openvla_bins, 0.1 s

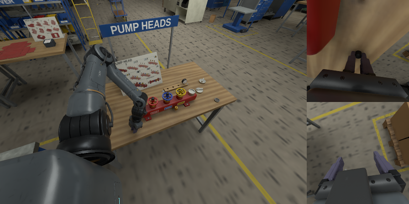R 239 650 437, 46 45 77, 26 76 -60, 94. L -141 205 802, -24 73 64, 61 62 -49, 19. Base. Head 75 52. Camera 1594, 0 -62 -78

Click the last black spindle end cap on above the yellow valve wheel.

128 128 128 128 128 128 255 128 127 127 128 128 128 0 128 128 128 128 128
